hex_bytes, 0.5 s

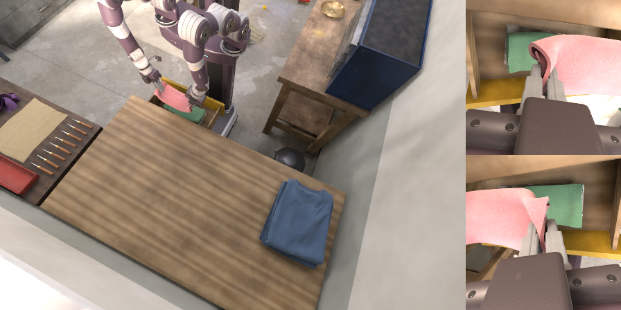R -338 988 772, 30 94 -16, -85 34 41, 12. L -157 993 681, -31 94 12, -84 -33 42, 9. Base. Camera 1884, 6 93 36, 100 -7 0

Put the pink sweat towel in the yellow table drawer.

75D8118637D28077FAEA875D7EF85D8217EA7F2F0C800800800
